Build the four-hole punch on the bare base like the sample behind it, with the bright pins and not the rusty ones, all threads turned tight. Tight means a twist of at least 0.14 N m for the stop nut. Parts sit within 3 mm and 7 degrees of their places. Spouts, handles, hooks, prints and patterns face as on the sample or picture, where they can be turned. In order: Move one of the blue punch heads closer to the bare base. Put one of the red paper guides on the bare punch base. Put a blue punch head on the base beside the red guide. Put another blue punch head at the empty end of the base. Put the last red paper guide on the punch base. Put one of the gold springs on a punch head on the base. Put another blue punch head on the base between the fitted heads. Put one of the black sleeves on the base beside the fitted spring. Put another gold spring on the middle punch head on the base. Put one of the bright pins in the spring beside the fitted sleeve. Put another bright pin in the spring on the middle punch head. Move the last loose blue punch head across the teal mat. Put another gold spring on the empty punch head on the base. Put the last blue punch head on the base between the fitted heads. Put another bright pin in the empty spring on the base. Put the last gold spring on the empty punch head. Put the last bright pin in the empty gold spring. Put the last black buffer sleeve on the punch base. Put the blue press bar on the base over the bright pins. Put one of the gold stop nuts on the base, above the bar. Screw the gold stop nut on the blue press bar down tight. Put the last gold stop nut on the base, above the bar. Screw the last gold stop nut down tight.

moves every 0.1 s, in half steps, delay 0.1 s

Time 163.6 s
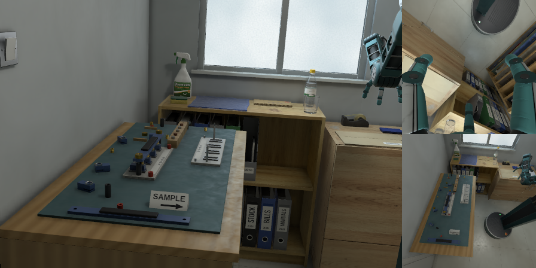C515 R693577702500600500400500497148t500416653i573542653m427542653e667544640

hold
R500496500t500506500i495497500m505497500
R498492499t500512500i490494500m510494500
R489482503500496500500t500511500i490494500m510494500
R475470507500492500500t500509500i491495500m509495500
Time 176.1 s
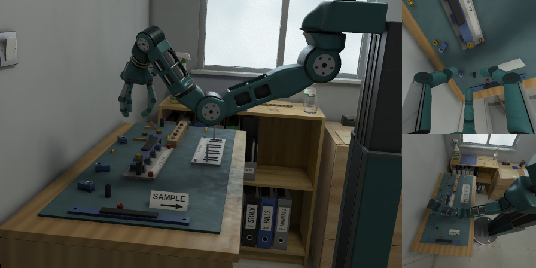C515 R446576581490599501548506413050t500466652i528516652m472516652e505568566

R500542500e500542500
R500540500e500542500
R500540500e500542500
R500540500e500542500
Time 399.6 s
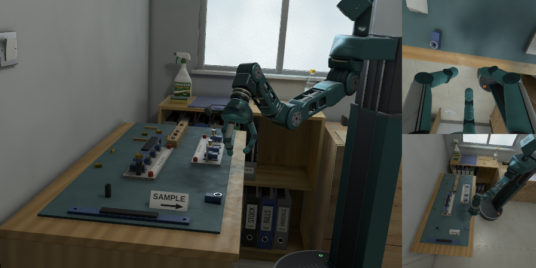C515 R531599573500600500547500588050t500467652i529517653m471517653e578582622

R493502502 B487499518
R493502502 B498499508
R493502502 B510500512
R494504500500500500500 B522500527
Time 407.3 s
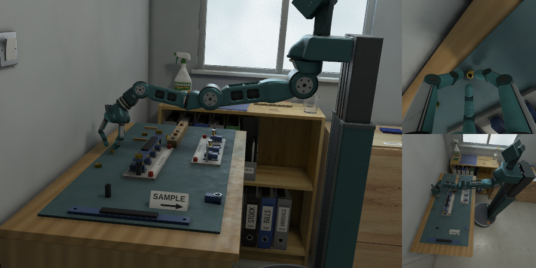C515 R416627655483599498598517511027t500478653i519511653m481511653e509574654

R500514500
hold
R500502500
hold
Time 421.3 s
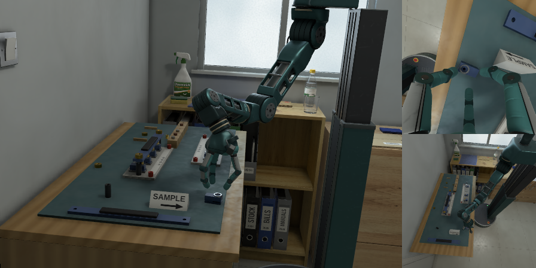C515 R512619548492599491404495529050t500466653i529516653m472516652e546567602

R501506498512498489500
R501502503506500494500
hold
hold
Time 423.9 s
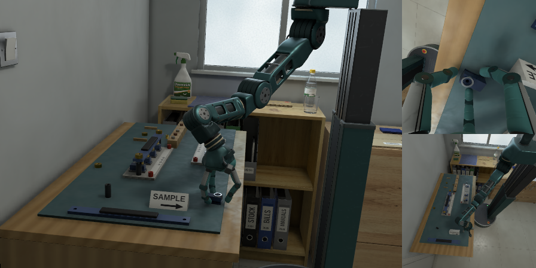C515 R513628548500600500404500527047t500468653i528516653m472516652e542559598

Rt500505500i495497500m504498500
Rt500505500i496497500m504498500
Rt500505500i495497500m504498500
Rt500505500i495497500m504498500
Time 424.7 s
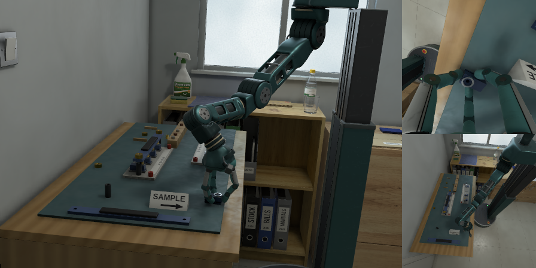C515 R513628548500600500404500527028t500477653i519511653m481511653e542559598

Rt500508497i492495496m506497497
Rt500506498i493496497m504498497
hold
Rm505497498
Rt500503499i495497498
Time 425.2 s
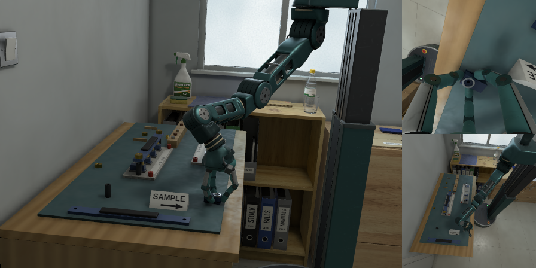C515 R513628548500600500404500527026t500480652i518510652m481511652e542559598

hold
hold
R500496500
R500490500
R496476505499502502500
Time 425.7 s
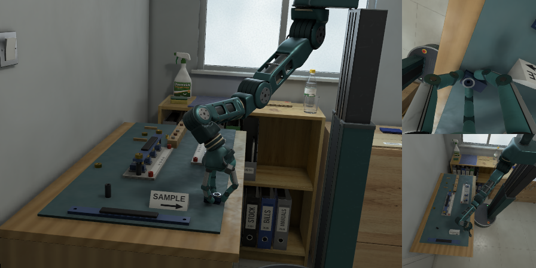C515 R513628548500600500404500527026t500480652i518510652m481511652e542559598

R491464514497508503500
R478462535492520506500
R467468557489534507500i493497497m506497497
R458474579490546505500t500503499i492497497m507497497
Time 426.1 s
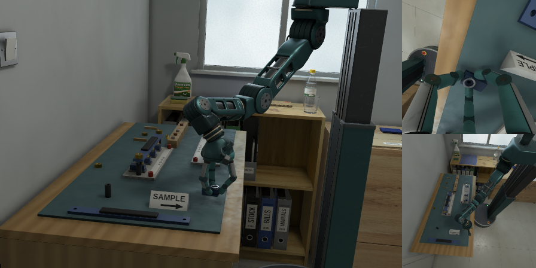C515 R509621552496600496407498537025t500480652i518510652m481511652e545569607

R452480592492554504500t500504499i492496497m508496497
R451484596496558501500i492496497m508496497
R454484599499558497500i492496497m508496497
R460484601501560496500i492497496m508497496
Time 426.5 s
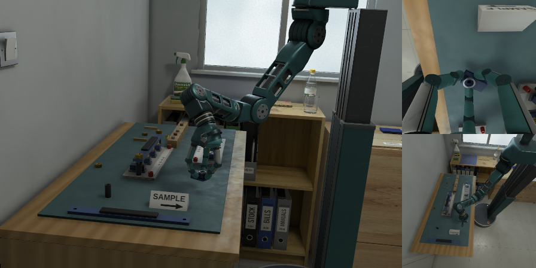C515 R499617572493600494429499570025t500481652i518510653m481511652e546578622

R466486602501560496500i491497496m508497496
R471486604499560497500i491497496m508497496
R477484606499562497500i492497496m508497497
R485484607501562498500i492497496m508497497
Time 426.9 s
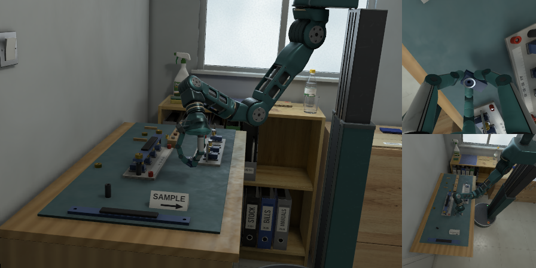C515 R492614594493600496467502594025t500481652i518510652m481511652e548583635

R489484608501564498500i492497496m508497497
R496484608499566497500i491497497m508497497
R500484607499566497500i491497497m508497497
R508486607501566496500i491497497m508497497
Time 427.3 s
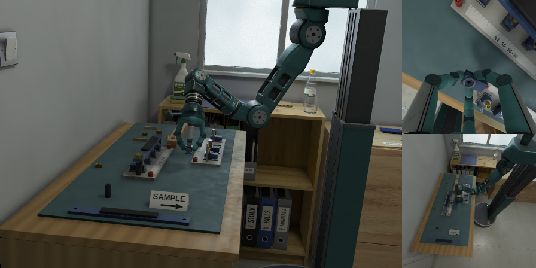C515 R491611618494600498515503599025t500481652i518510652m481511652e554588645

R514488607501568496500i491497497m508497497
R521490605499568497500i491497497m508497497
R526492605499570497500i491497496m509497496
R531494602501570496500i491498496m509497497
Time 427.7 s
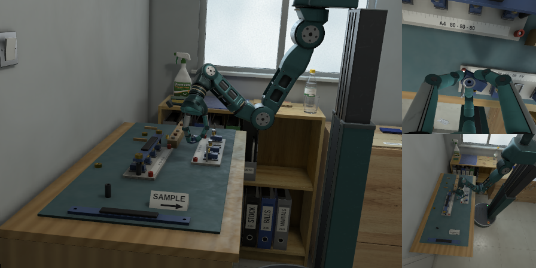C515 R494608641496600499561504579025t500481652i518510653m481511652e561591652

R538498600501570496500i491498496m509497497
R544504593501572498500i491498497m508497497
R550512589501572498500t500503499i491498497m509497497
R552528581501568496500i491498496m509497496
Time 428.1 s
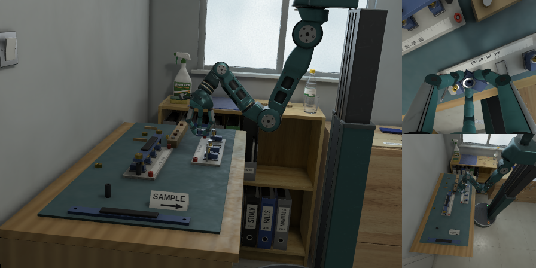C515 R503609662497600500593503536025t500481652i518510653m481511652e571594655

R550540574501564496500i491498496m509497496
R543548557501552496500i491498496m509497496
R533548542501540498500i491498497m508498497
R520534523503522499500i491498497m508498497
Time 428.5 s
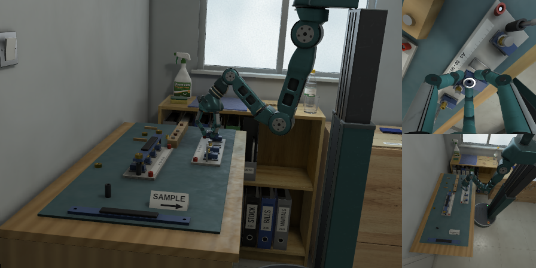C515 R513617676499600499600501494025t500480652i518510653m481511652e582596653

R508518509503508499500i491498497m508498497
R502506501i490498496m508498497
R501502498i490498496m508498497
R500500500500500500500t500502499i490498496m508498497
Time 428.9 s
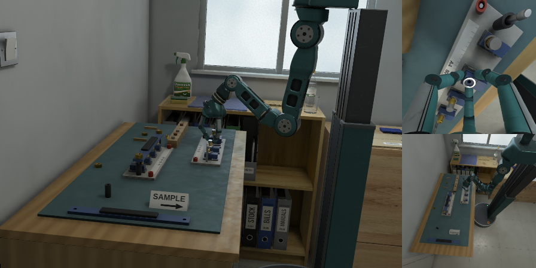C515 R515621678500600500599500487025t500480652i518510653m481511652e584597652

Ri491498496m508498497
Ri491498496m508498497
Ri491498496m508498497
Ri491498497m508498497
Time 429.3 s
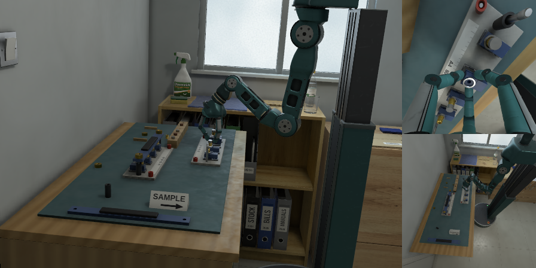C515 R515621678500600500599500487025t500480652i518510652m481511652e584597652

Ri491498497m508498497
Ri491498497m508498497
R496498499497500495500i490498496m509498496
R494496500497498491500i490498496m509498496
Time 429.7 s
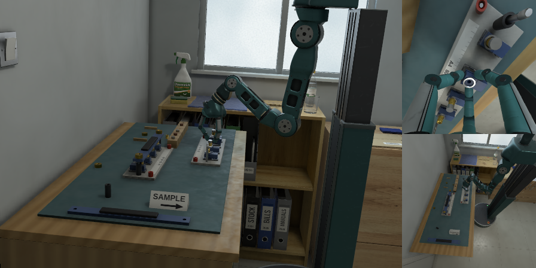C515 R515621678500600500599500487025t500480652i518510653m481511652e584597652

R495496503499498491500i490498496m508498497
R497498501i491498496m508498497
R498510499499500497500i491498496m508498497
R501520498i491498496m508498497
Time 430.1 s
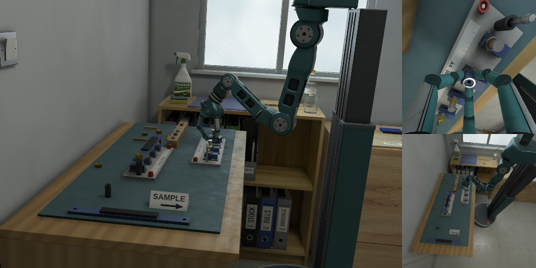C515 R514622678505600499599494488025t500480652i518510652m481511652e580596654

R502520501i491498497m508498497
R502514501i491498497m508498497
R500506500i491498497m508498497
R500502500i490498496m509498497
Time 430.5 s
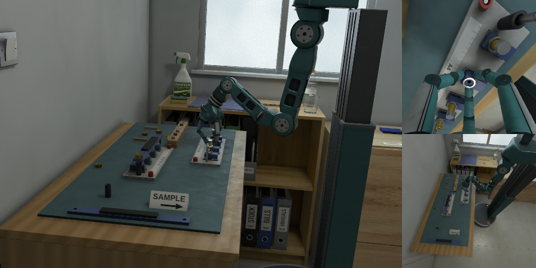C515 R514625678506600498599494488025t500480652i518510653m481511652e582596653

Ri490498496m509498497
Ri490498496m509498496
Ri491498496m509498496
Ri491498496m509498496
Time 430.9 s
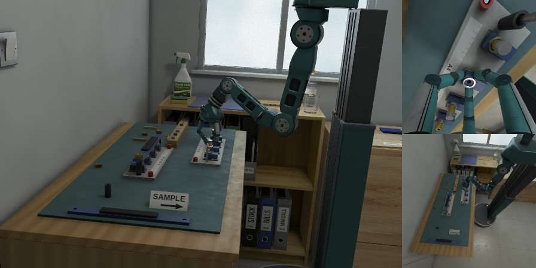C515 R514625679506600498599494488025t500480652i518510653m481511652e582596653

Ri491498496m508498497
Ri491498496m508498497
Ri493499498m506499498
Rt500501500i498500499m502500499
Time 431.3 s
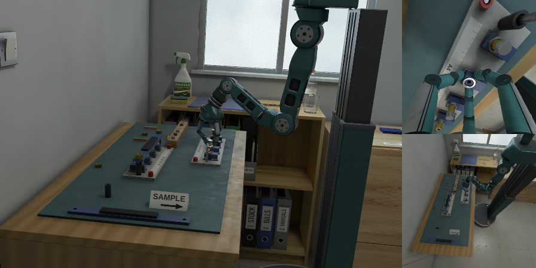C515 R514625679506600498599494488025t500480652i518510652m481511652e582596653

R500498500t500499500i501500500m499500500
R500496500t500498500i501501500
Rt500498500i501501500m499501500
R500494500t500497500i502501500m498501500
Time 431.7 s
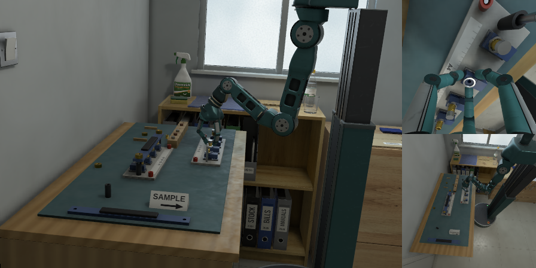C515 R514625679506600498599494488029t500478652i519511653m480512652e582596653

R500486500t500496500i503502500m497502500
R497472501
R492458506500498500500m499500500
R478450518499494502500t500499500
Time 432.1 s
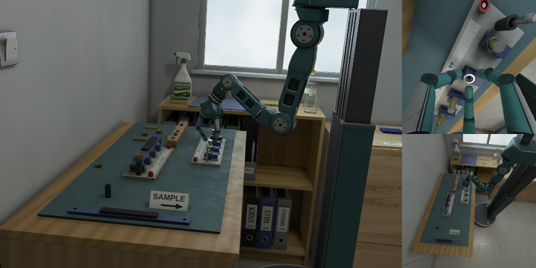C515 R513619679505600498599494488035t500475652i522513653m477513652e578596655

R460452534499488502500
R443462549499484502500
R428472561501480503500
R422484568501476504500
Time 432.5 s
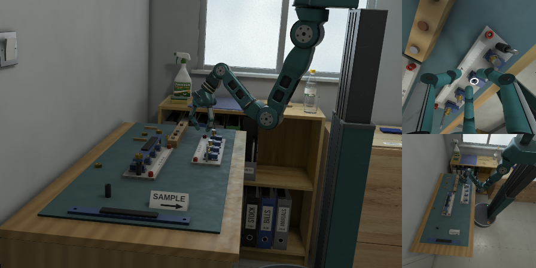C515 R502611689504600499600496500035t500474653i522513653m477513652e564591664

R422492568501474504500
R422500568501474504500
R425508566501476504500
R436516557501478504500
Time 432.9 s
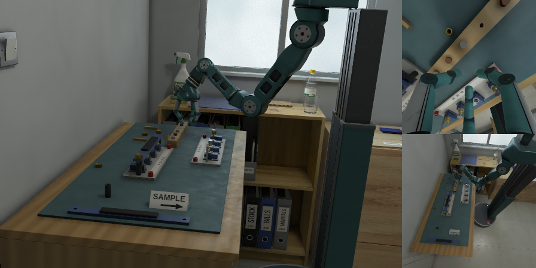C515 R485611703502600499598498519035t500474653i522513653m477513652e551581675

R450520545501482504500
R469516526501490504500
R486510512501496503500
R495504503501498503500
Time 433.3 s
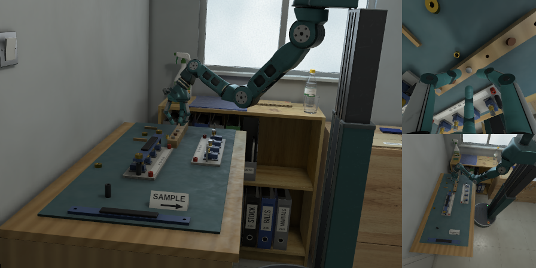C515 R478614710500600499596500527035t500474653i522513653m477513652e547576680

hold
hold
hold
Rt500505500i495497500m504498500
R500498500
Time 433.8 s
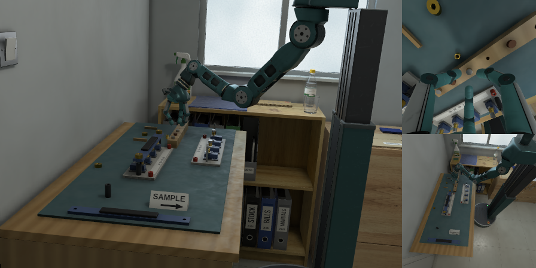C515 R477614710499600500596501528035t500474653i522513653m477513652e547576680

Rt500505500m504498500
Rt500502499i497498498m502499499
R503512499t500505498i493496497m506496498
R503526497501500498500t500501500i498499500m501500500
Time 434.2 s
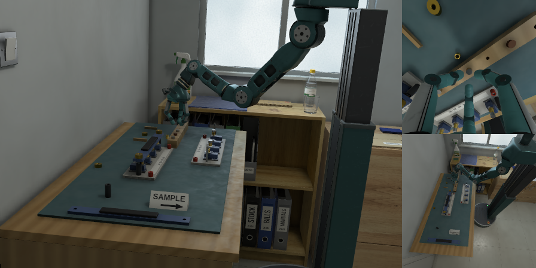C515 R477614710499600500596501528024t500480652i517510652m482511652e547577680

R503534497t500503499i496498499m504498499
R501534498t500498501i503502501m499501501
R501528498
R501516498
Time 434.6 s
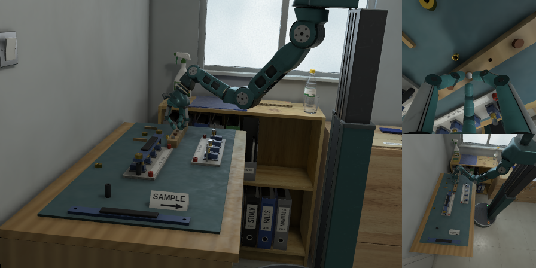C515 R478620710500600500596500528018t500482651i514508651m485509651e548578679

R500506500
hold
Ri501501501
Rm499501501
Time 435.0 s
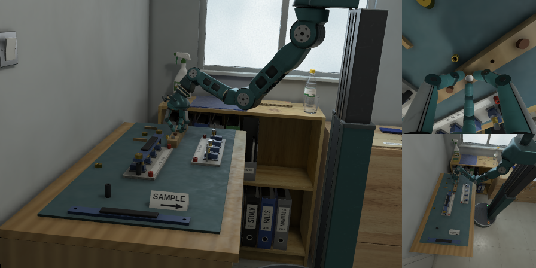C515 R478622709500600500596500528022t500481652i517510652m483510652e548578678

Rt500498501
Ri502501501
hold
Rt500498501
Rm498501501
R499504502i502501501
hold
Rt500498501i502501501
R499504502i502501501m498501501
Ri503501501
Rt500498501
Rt500502501i499499501m502499501
Rt500505500i496498500m504498500
Ri495497500m505497500
Rt500505498i494496497m506497497
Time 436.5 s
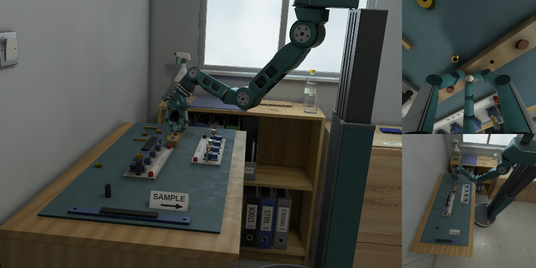C515 R477621710500600500596500528021t500482653i516509653m484509653e548578679

Rt500508497i490494495m510494495
Rt500511494i487492492m513492492
Rt500510495m512493493
R504500501
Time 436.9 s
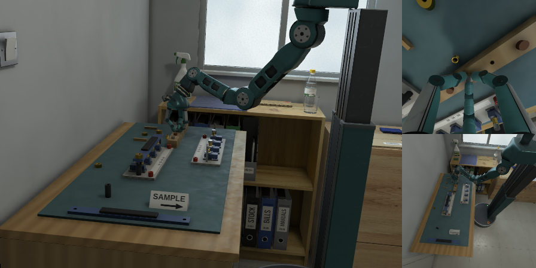C515 R477622710500600500596500528011t500487651i512507651m488507651e548578679

R502494501
R500480500
R500466500
R500456500
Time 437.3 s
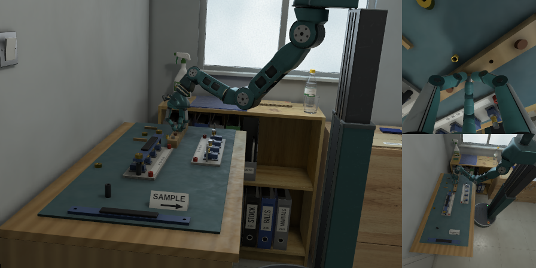C515 R477619710500600500596500528011t500487651i512507651m488507651e547577679

R501450498
R506450489
R510454476
R518460451500496500500
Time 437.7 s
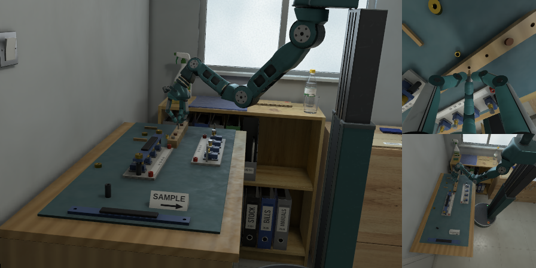C515 R478610709500600500596500528011t500487651i512507651m488507651e546576679

R527464429500494500500
R535470410498492499500
R539474401498492499500
R540480399500490500500
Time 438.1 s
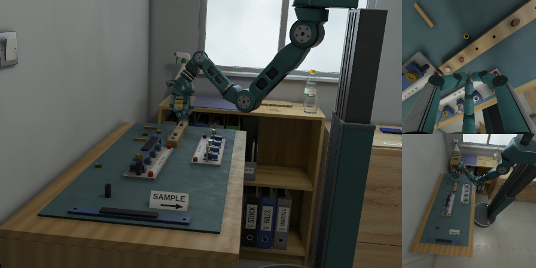C515 R484601692499600500595500532011t500487651i512507651m488507651e550582671

R543484398501490498500
R544490399499488497500
R544494399498486499500
R544498399498484499500
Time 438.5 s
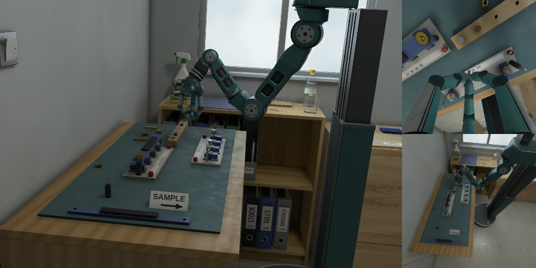C515 R493598671499600501592500540011t500487651i512507651m488507651e555588661

R546500399498482499500
R546506401499482497500
R544512407498482499500
R537518423498484499500
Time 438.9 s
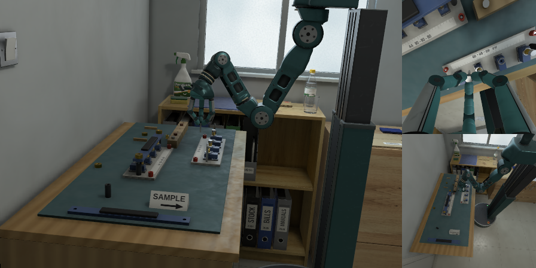C515 R503599649500600501586500551011t500487651i512507651m488507651e563592651

R529520442500486500500
R517518467
R506512487498496499500
R501506498
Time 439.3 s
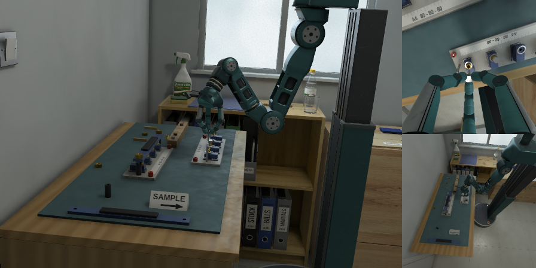C515 R509603639499600501582500558011t500487651i512507651m488507651e568594648

hold
hold
hold
hold
R500506500499500502500
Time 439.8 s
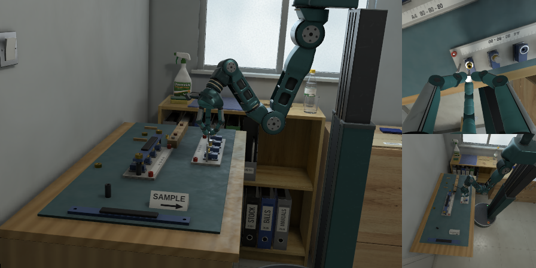C515 R509603639500600500581500558011t500487651i512507651m488507651e568594649

R502516501499500504500
R502524501499500504500
R500528500
R500530500
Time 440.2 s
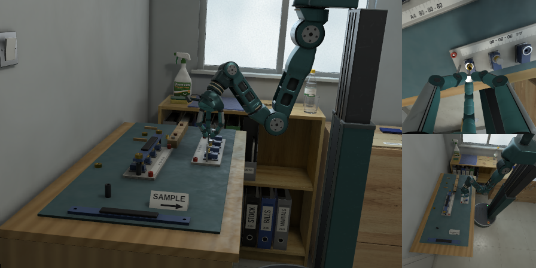C515 R509606639498600499581502558011t500487651i512507651m488507651e572595649

R500532500
R500530500
R500526500
R500518500
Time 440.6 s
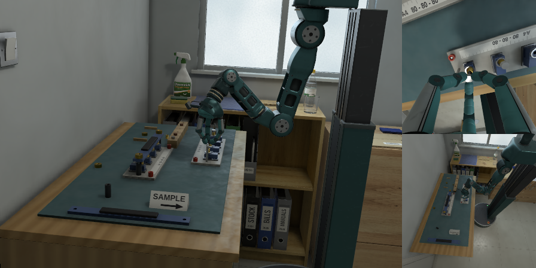C515 R509613639498600499581502558011t500487651i512507651m488507651e577596649

R500510500
R500506500
hold
hold
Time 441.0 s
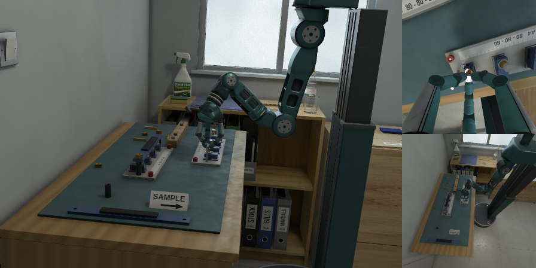C515 R509616639497600499581503558011t500487651i512507651m488507651e579596649

hold
hold
R500498500t500505498i494496497m506497497
R500496500t500501500i499500500m501500500
Rt500499500i501500500m499500500
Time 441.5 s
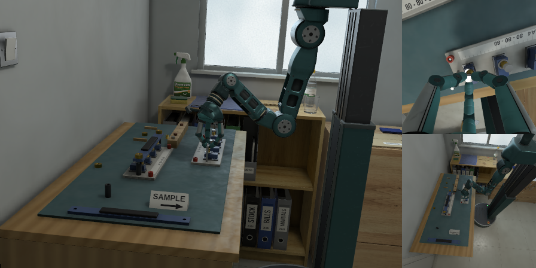C515 R509615639497600499581503558012t500486652i512507652m488507652e579596649

R500496500t500498500i501501500m499501500
R500494500t500498499i502501499m498501499
R500488500
R498474506500502500500t500498500i502501500m498501500
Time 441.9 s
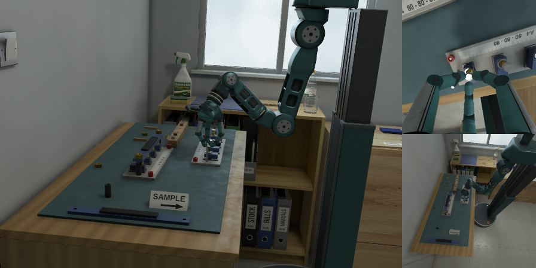C515 R509614639497600499581503558016t500484651i514508651m486508651e578596649

R492462512500506500500t500498501i502501501m498501501
R478462531501514498500t500498501i502501501m498501501
R465470552499522496500t500498501m498501501
R453482571500528494500
